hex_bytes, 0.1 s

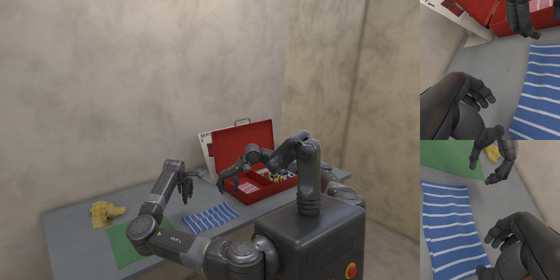R 78 676 1166, 0 100 1, -98 0 19, 36, tips 15 21 125, 21 72 126, 4 72 125, -13 72 121, -28 75 109. L -109 675 1109, 0 100 0, -22 0 -98, 37, tips 15 -21 124, 21 -73 126, 4 -73 125, -12 -73 122, -28 -74 109. Base. Camera 782, 0 34 94, 100 1 0

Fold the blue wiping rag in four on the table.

81B80880E7FF8007C49F080080080080080080080080080080680C8008008008008157F580D80180083D9D78008008008008008008007EF8047FF7F47FE8097EF7FB800800800
